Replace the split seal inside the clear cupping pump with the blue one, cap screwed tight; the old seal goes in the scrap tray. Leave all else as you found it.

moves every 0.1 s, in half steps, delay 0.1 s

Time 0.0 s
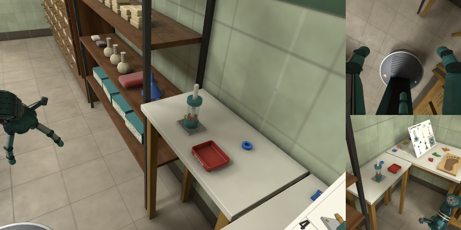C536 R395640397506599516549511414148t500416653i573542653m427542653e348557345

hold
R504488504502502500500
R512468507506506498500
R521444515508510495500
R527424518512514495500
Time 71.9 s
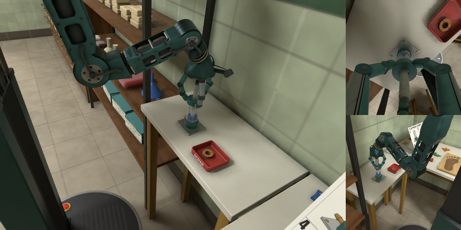C536 R528605423500600500420500440045t500471652i528516652m473516652e453567396

Ri471484485m527485486
hold
Ri472485485m527486486
Rt500511496i485492494m514492494
Rt500499500i499500500m501500500
Ri501500500m499500500
Rt500499500i501500500m499501500
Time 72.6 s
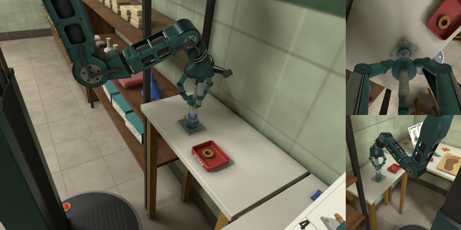C536 R527605423500600500420500440048t500469652i529517652m472516652e453567396

Rt500499500i501501500m499501500
Rt500498500i502501500m498501500
Rt500494500i504502500m496503500
Ri503502500
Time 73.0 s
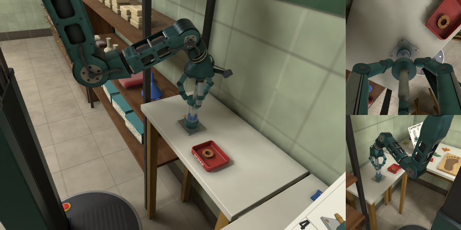C536 R528605423500600500419500442054t500466652i531518653m470518652e453567396

hold
hold
R500490500t500495500i504502500m495503500
R500470500t500489500i509505500m491505500
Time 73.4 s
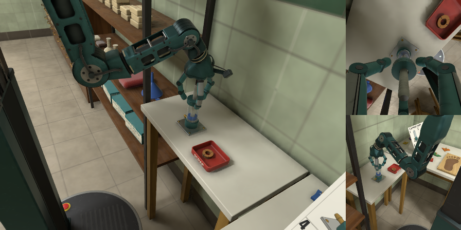C536 R527604423500600500419500442062t500461652i534520653m466520652e453567396

R500444500t500486500i512507500m488507500
R500422500
R500412496500500496500
R495414490501498492500
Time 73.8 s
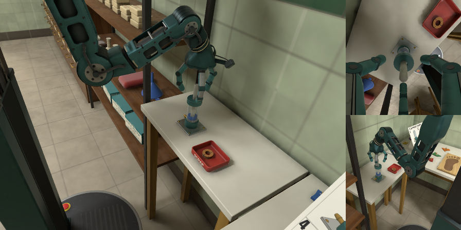C536 R527590423501600500419501442088t500448652i545526653m455526652e458565397

R491430479505496486500
R486454467507496478500
R481472459508494471500
R479480457510494467500
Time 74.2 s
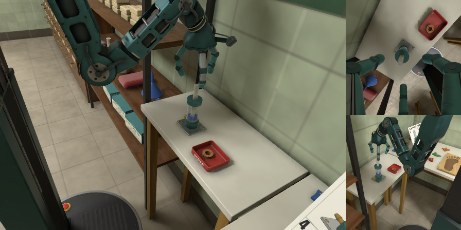C536 R526579418514599504421514440089t500447652i546526653m454526652e452567394

R479482457510494467500
R481482457508494467500
R483482459508494469500
R486486463508494471500
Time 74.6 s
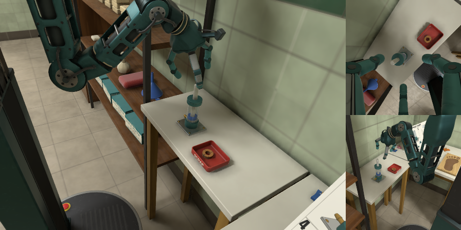C536 R522574409539591513432538438089t500447652i546526653m454526652e435568391

R490490473507496478500
R495494488
R498498498
hold
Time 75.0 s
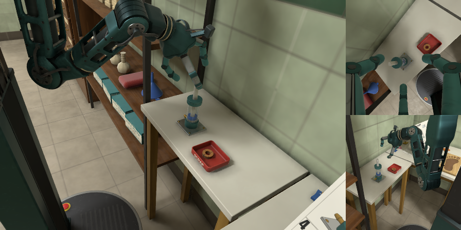C536 R521572405548586517437547438089t500447652i546526653m454526652e428568392

hold
hold
hold
hold
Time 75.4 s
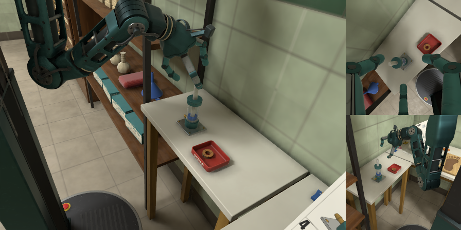C536 R521573405547587517437547438089t500447652i546526653m454526652e428568392

hold
hold
hold
hold
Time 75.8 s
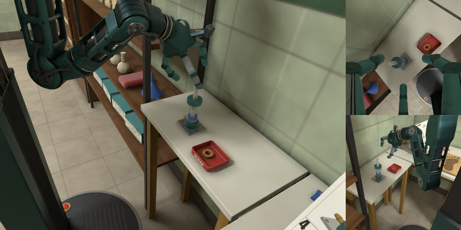C536 R521573405547587517437546438089t500447652i546526653m454526652e428568392

hold
hold
hold
hold
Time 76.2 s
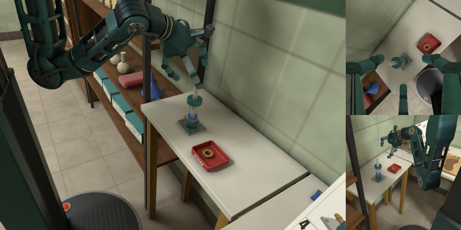C536 R521573405547587517437546438089t500447652i546526653m454526652e428568392

done
